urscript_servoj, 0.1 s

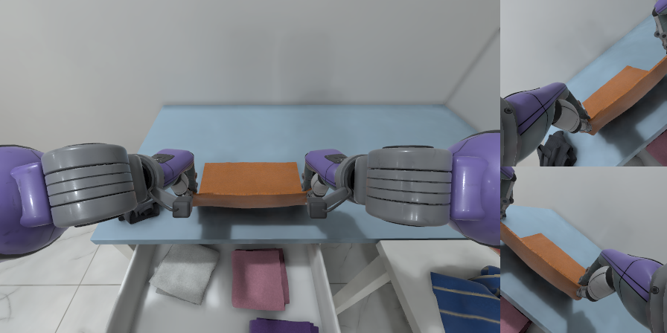R joints 108 57 -90 143 35 -81 82, 439 -121 938, 14 2 -99, 98 14 14, 0, tips 15 40 125, 22 51 126, 5 51 126, -13 47 122. L joints 90 55 -70 143 34 -88 73, 438 122 939, 14 -2 -99, -98 13 -14, 0, tips 16 -38 126, 21 -53 126, 8 -49 126, -12 -47 121. Torso joints 398. Base. Head 0 46. Camera 178 0 1279, 70 0 -72, 0 -100 0
servoj([1.8879, 0.9973, -1.5633, 2.4985, 0.6139, -1.4175, 1.4235]) # right
rq_move(255) # right
set_thumb([0.015, 0.040, 0.125]) # right
set_index([0.022, 0.051, 0.126]) # right
set_middle([0.005, 0.051, 0.126]) # right
set_ring([-0.013, 0.047, 0.122]) # right
servoj([1.5687, 0.9654, -1.2133, 2.5006, 0.5886, -1.5323, 1.2725]) # left
rq_move(255) # left
set_thumb([0.016, -0.038, 0.126]) # left
set_index([0.021, -0.053, 0.126]) # left
set_middle([0.008, -0.049, 0.126]) # left
set_ring([-0.012, -0.047, 0.121]) # left
set_torso([0.398])
set_base([0.000, 0.000, 0.0000])
set_head([-0.0010, 0.7998])

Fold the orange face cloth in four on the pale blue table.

servoj([1.8916, 0.9954, -1.5599, 2.4887, 0.6257, -1.4129, 1.4167]) # right
set_thumb([0.019, 0.075, 0.107]) # right
set_index([0.019, 0.030, 0.116]) # right
set_middle([0.005, 0.041, 0.120]) # right
servoj([1.5729, 0.9656, -1.2101, 2.4926, 0.6006, -1.5255, 1.2637]) # left
set_thumb([0.020, -0.077, 0.107]) # left
set_index([0.019, -0.030, 0.116]) # left
set_middle([0.005, -0.039, 0.120]) # left
set_ring([-0.012, -0.048, 0.121]) # left
set_head([-0.0010, 0.8016])
